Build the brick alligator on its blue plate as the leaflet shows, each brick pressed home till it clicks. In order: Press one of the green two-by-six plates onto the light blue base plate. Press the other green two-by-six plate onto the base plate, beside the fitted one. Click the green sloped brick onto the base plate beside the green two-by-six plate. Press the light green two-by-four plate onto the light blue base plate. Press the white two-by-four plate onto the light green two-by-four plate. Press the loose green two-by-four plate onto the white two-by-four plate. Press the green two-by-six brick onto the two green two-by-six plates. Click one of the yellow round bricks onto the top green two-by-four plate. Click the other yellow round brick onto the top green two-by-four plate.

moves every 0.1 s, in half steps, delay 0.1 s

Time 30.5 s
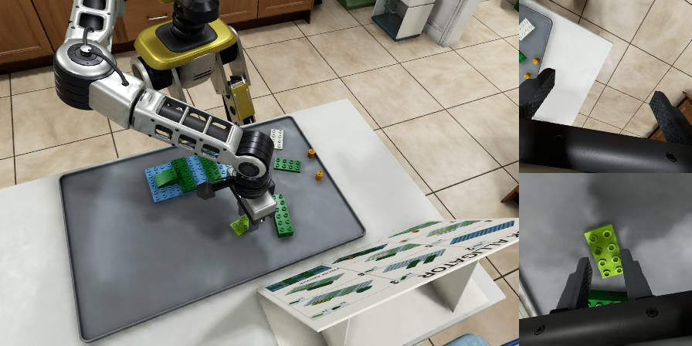C553 R508673347500600500452500587033e442597368 L571598450500600500581500559110e590564516

hold
hold
R496506500500490500500
R494512501500482500500
R496510500500486500500
R500504500500494500467
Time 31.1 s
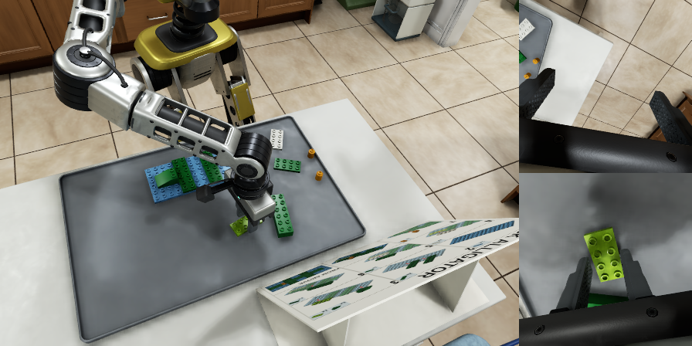C553 R507674347500600500446500584033e441598367 L571598450500600500581500559110e590564516

hold
hold
hold
R500498500
R500486500
R498474502500494500500e498480498
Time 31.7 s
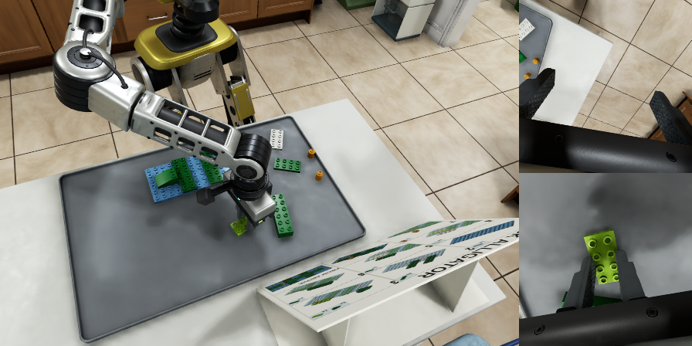C553 R507674347500600500444500583025e441598367 L571598450500600500581500559110e590564516

R495470513500472500500
R493474527500446500500
R491482535500428500500
R492486537500420500500
R490490539500418502500
